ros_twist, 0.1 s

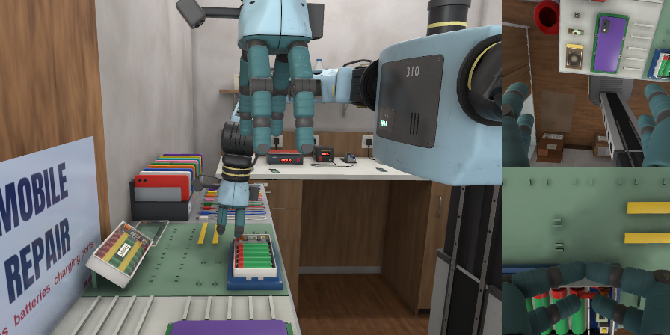R 423 -127 42, 10 -1 -99, -9 -100 1, 0, tips 19 -7 108, 19 6 107, -19 13 109, -19 -13 109. L 402 250 314, 0 0 -100, 0 -100 0, 112, tips 19 66 131, 19 -66 131, -19 -66 131, -19 66 131. Base. Camera 467 616 351, -12 -97 -20, -99 12 1

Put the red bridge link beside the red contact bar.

right_twist: {linear: {x: 0.001, y: 0.003, z: -0.023}, angular: {x: 0.00, y: 0.00, z: 0.00}}
right_gripper: {position: 0.000}
right_thumb: {thumb_x: 0.000, thumb_y: -0.016, thumb_z: 0.008}
right_index: {index_x: 0.000, index_y: 0.023, index_z: 0.012}
right_middle: {middle_x: 0.000, middle_y: 0.020, middle_z: 0.010}
right_ring: {ring_x: 0.000, ring_y: -0.020, ring_z: 0.015}
left_twist: {linear: {x: 0.000, y: 0.000, z: 0.000}, angular: {x: 0.00, y: 0.00, z: 0.00}}
left_gripper: {position: 0.112}
left_thumb: {thumb_x: 0.000, thumb_y: 0.000, thumb_z: 0.000}
left_index: {index_x: 0.000, index_y: 0.000, index_z: 0.000}
left_middle: {middle_x: 0.000, middle_y: 0.000, middle_z: 0.000}
left_ring: {ring_x: 0.000, ring_y: 0.000, ring_z: 0.000}
cmd_vel: {linear: {x: 0.000, y: 0.000}, angular: {z: 0.00}}
